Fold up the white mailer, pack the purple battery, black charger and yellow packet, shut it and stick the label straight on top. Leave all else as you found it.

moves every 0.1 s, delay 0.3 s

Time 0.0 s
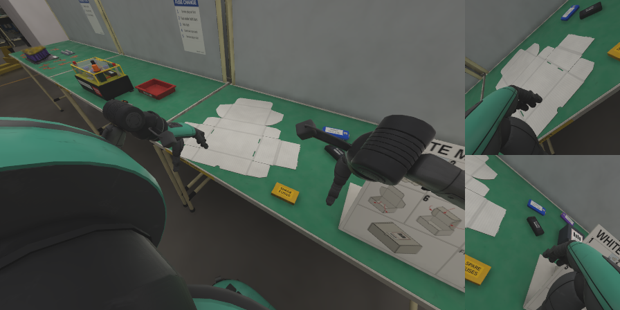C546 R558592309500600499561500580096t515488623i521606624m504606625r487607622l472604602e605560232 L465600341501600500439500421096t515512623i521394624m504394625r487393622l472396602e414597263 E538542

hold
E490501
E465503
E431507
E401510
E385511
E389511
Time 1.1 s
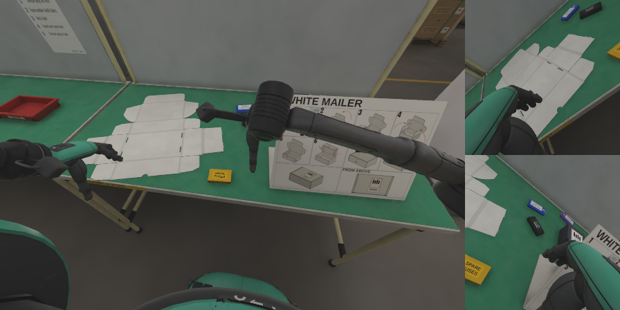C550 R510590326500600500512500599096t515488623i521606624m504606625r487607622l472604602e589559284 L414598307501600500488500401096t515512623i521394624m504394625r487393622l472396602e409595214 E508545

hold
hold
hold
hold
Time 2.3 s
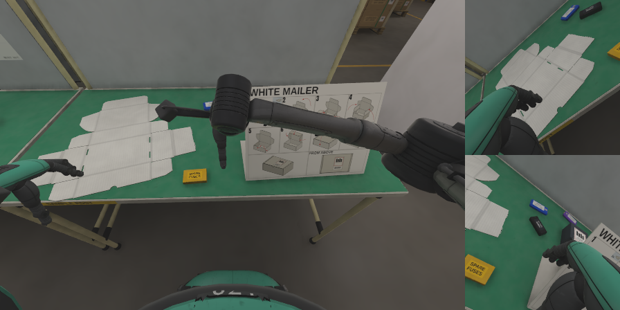C551 R496590326496600497500503600096t515488623i521606624m504606625r487607622l472604602e582559294 L404598295501600500501500400096t515512623i521394624m504394625r487393622l472396602e412595202 E500546

R483502483487505520500e511499495
R482499481484507523500e513500494
R481495478481509525500e515499493
R481491477477511526500e516499492
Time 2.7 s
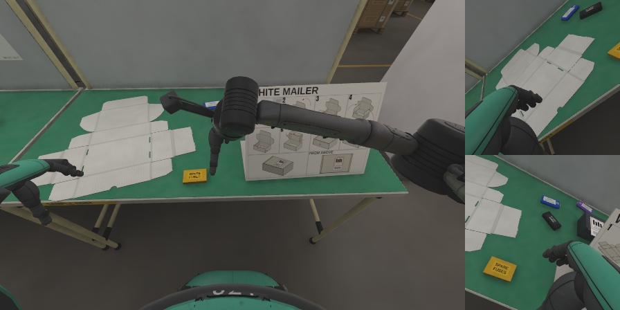C551 R490592320475596485502516599096t515488623i521606624m504606625r487607622l472604602e585558293 L404598295501600500501500400096t515512623i521394624m504394625r487393622l472396602e412595202 E500546

R481485476473514528500e516499491
R482478477470516530500e518498490
R484472480466518530500e519498489
R487466484461519531500e519498488
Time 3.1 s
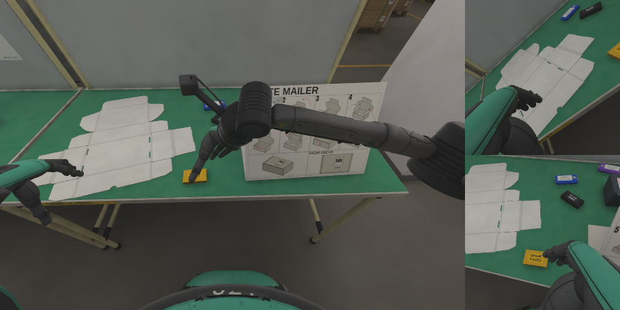C551 R481590310442574467504543590096t515488623i521606624m504606625r487607622l472604602e591558290 L404598295501600500501500400096t515512623i521394624m504394625r487393622l472396602e412595202 E500546

R492460490457521532500e521497486
R498456498454523532500e520497485
R503452507450524532500e520496485
R510450517447524534500e518494485
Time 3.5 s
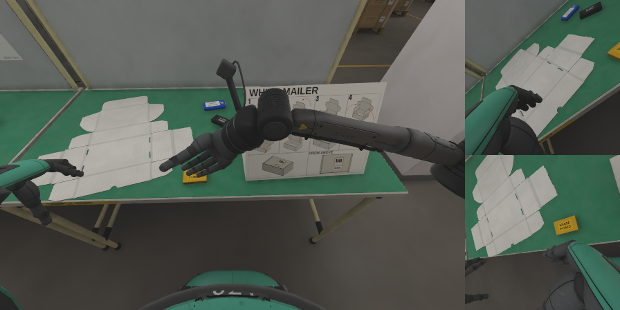C551 R472576302410523462497582557096t515488623i521606624m504606625r487607622l472604602e598557286 L404598295501600500501500400096t515512623i521394624m504394625r487393622l472396602e412595202 E500546

R517448528446523535500e517495485
R522449536449521534500e514496487
R525452540454518532500e509496491
R527456542460516531500
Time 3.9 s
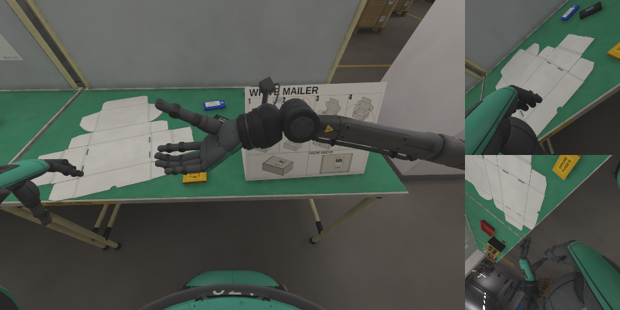C551 R473554305407464503464593496096t515488623i521606624m504606625r487607622l472604602e607555280 L404598295501600500501500400096t515512623i521394624m504394625r487393622l472396602e412595202 E500546

R529461543463516529500e503496497
R531468543464516528500e504494498
R534476542464516526500e503495498
R535484540464515526500
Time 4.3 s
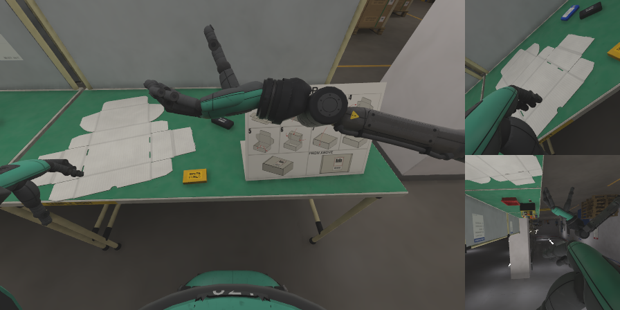C551 R484534324437448558423549460096t515488623i521606624m504606625r487607622l472604602e611552276 L404598295501600500501500400096t515512623i521394624m504394625r487393622l472396602e412595202 E500546

R536492536464515525500
R536499531464515523500e504495497
R534506525465514521500
R531512518466513520500
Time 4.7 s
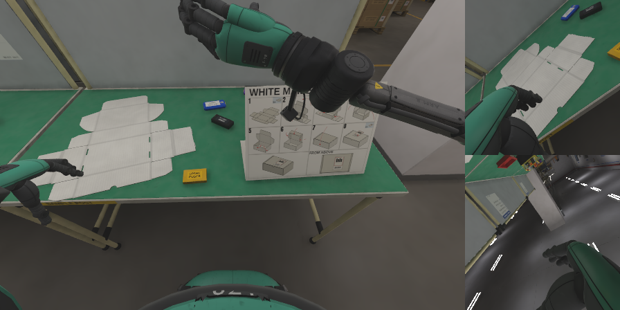C551 R499524343471473592405495469096t515488623i521606624m504606625r487607622l472604602e613550275 L404598295501600500501500400096t515512623i521394624m504394625r487393622l472396602e412595202 E500546

R528515512466513519500
R524518506467512517500e502497498
R521519500468511515500
R517520494469510514500
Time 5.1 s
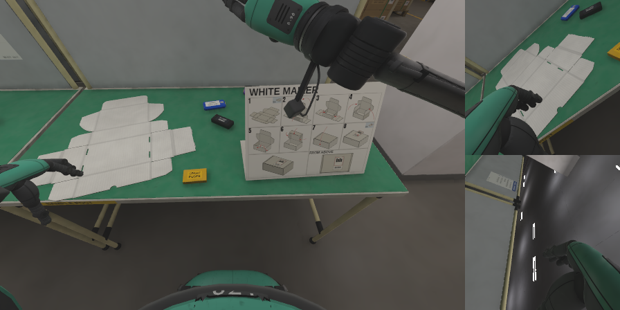C551 R514527355493519598410457502096t515488623i521606624m504606625r487607622l472604602e615547274 L404598295501600500501500400096t515512623i521394624m504394625r487393622l472396602e412595202 E500546

R515519489471509512500
R512518486473507510500
R510516483474506509500
R507513481476505508500
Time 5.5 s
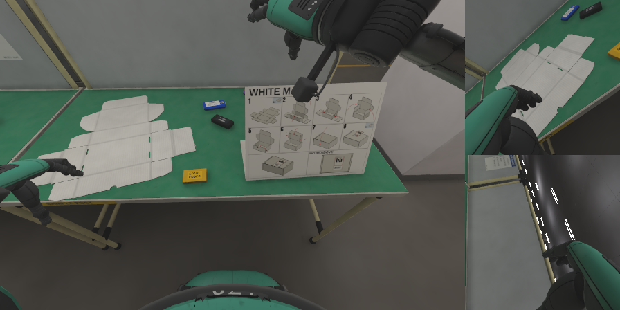C551 R524537355499561579425447539096t515488623i521606624m504606625r487607622l472604602e616545273 L404598295501600500501500400096t515512623i521394624m504394625r487393622l472396602e412595202 E500546

R505511480478505506500
R504509480480504505500
R504507481482503504500
R503505482485502503500
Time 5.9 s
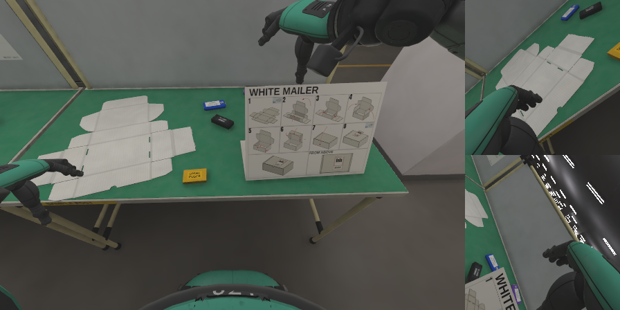C551 R528546347495586551436458564096t515488623i521606624m504606625r487607622l472604602e617543271 L404598295501600500501500400096t515512623i521394624m504394625r487393622l472396602e412595202 E500546

R503504484487501502500
R502503487490501502500
R501502490492501501500
R500501493494500501500
